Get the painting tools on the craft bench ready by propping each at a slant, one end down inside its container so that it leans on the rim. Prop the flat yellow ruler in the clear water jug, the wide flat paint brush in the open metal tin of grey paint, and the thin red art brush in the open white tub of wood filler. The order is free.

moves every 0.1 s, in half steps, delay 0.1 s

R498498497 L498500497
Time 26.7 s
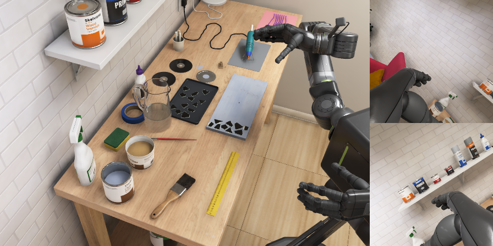C545 R565660487411525462456477587096t515488623i521606624m504606625r487607622l472604602e622691552 L579671375440521577580511559096t515512623i521394624m504394625r487393622l472396602e632719296

Rm500498500
Ri498500500m500481499r500489501l500498501
Ri496500500m500456485r500458494l502476507
Ri495500500m502446462r502437467l506446496
Rm502461457r503452448l507440467
Ri498500500m502484471l505464455
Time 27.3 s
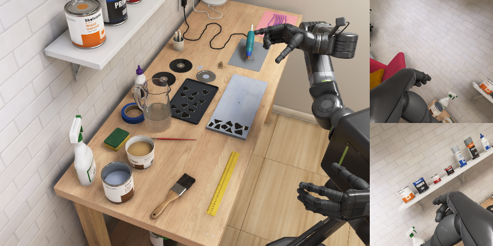C545 R565660487411525462456477587073t515488623i516604624m506547590r489542589l477547595e622691552 L579671375440521577580512559096t515512623i521394624m504394625r487393622l472396602e632719296

Rl501491467
Rm500499494l500501486
Ri500499500m500500495r500500495l500501495
R482496506500502497500t500506502i500494502l500501497e506500501
R460492517501504492500t500511501i500489501e510496500
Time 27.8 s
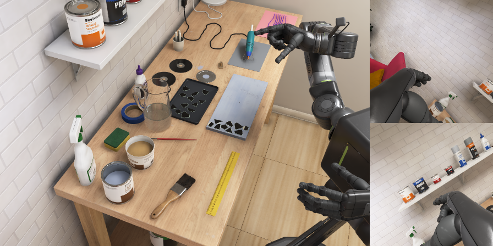C545 R564660488411526462456477587070t515489623i515603625m506543574r490540567l479539560e622691552 L579671375440521577580512559096t515512623i521394624m504394625r487393622l472396602e632719296

R431498529500508487500t500511501i500485498e493496498
R410516535499512483500t500510499i500489495e469502499
R402538534498514481500t500509495i500490488
R404558530501512482500t500511489i501489485
R412570524499512483500t500511484i501489489e478512502
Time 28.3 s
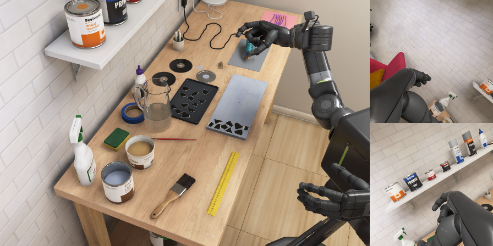C545 R544666496413538469461483591039t516508619i516580613m506543574r490540566l478539560e615692552 L579672375440521577580511559096t515512623i521394624m504394625r487393622l472396602e632719296

R419580520499512483500t501510487i501490495e484508500
R426586520499514483500t501511493i501491499e483508501
R433592515500512484500t501510497e470516501
R437598514500512484500t500504499i500496499
R445602511500510484500i500498500
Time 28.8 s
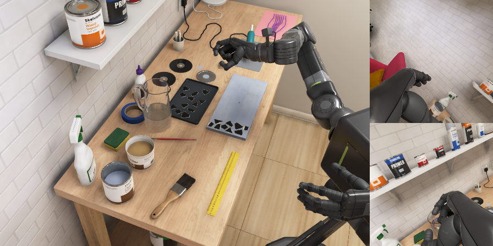C545 R526689502417550478468489594017t517524606i517568608m506543574r490540566l478539560e610695552 L579671375440521577580512559096t515512623i521394624m504394625r487393622l472396602e632719296

R453604509499510483500t500499500i500499500
R461608508499512483500t501503500
R469610506499512483500t501504500
R477612506501512482500t500502500i501497499
R482610506501512482500t500501500i500499500
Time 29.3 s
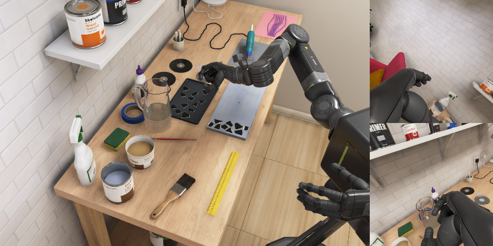C545 R517717505423562485476494597014t517526606i517566608m506543574r490540566l478539560e603698551 L579672375440521577580511559096t515512623i521394624m504394625r487393622l472396602e632719296

R483612508500514480500t500501499i500498499
R481610508500514480500t500501500i500501500
R472610509500514480500i500501500
R465608510500512480500
R463608511500512480500
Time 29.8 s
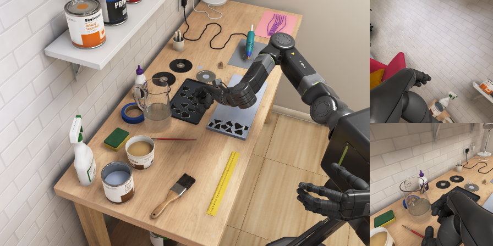C545 R510749508435576493487498599013t517527606i518566607m506543574r490540566l478539560e591708549 L579672375440521577580511559096t515512623i521394624m504394625r487393622l472396602e632719296

R465606510500514480500
R466606509500514480500
R468610508500514480500e461576473
R471610508500512480500e466570470
R478596505500510484500e469554471
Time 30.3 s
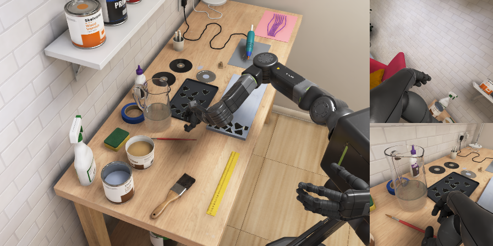C545 R502774511447585498497500600013t517527606i518566607m506543574r490540566l478539560e581727543 L579672375440522577580511559096t515512623i521394624m504394625r487393622l472396602e632719296

R487576503500508487500e479546476
R493544501499506493500e488528484
hold
R502500499
R502498499
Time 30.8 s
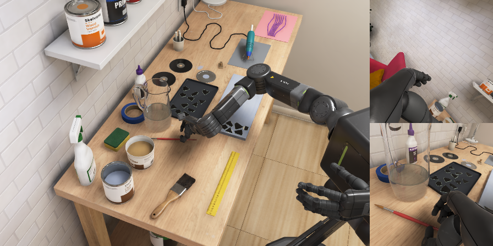C545 R501786512453588500502501600013t517527606i518566607m506543574r490540566l478539560e578733539 L579672375440521577580511559096t515512623i521394624m504394625r487393622l472396602e632719296

hold
R500500500
R501514502
R501526504
R501534502
R501530502
